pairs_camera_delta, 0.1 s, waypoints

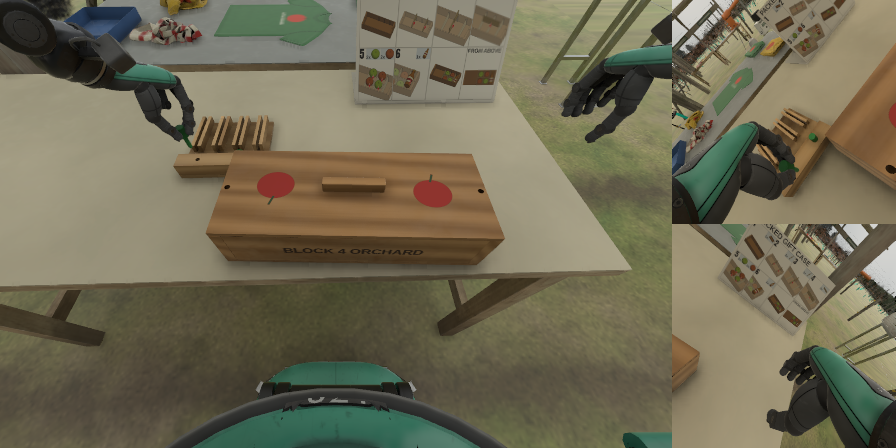R 415 -173 433, 0 55 84, 1 -84 55, 52, tips 15 13 124, 21 80 125, 4 80 125, -13 80 121, -28 82 110. L -285 -172 472, -1 57 82, -35 77 -54, 8, tips 16 -35 124, 25 -55 125, 10 -61 125, -10 -43 56, -22 -42 51. Base. Head 0 49. Camera 451, 0 -55 -83

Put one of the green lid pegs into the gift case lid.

R: position x=-1 y=+0 z=+0 rotation rx=+0.1 ry=-0.7 rz=-0.4 grip=+1 thumb thumb_x=+0 thumb_y=+0 thumb_z=+0 index index_x=+0 index_y=-1 index_z=+0 middle middle_x=+0 middle_y=+0 middle_z=+0 ring ring_x=+0 ring_y=+0 ring_z=+0 little little_x=+0 little_y=-1 little_z=+0 | L: position x=+34 y=+25 z=-34 rotation rx=+1.2 ry=+0.0 rz=-1.0 grip=-8 thumb thumb_x=+5 thumb_y=-30 thumb_z=-14 index index_x=-4 index_y=+11 index_z=-5 middle middle_x=-5 middle_y=+20 middle_z=-10 ring ring_x=+0 ring_y=+0 ring_z=+0 little little_x=+1 little_y=+0 little_z=+0 | base forward=+0 left=+0 turn_left=+0.0 | head pan=-0.5 tilt=+0.0
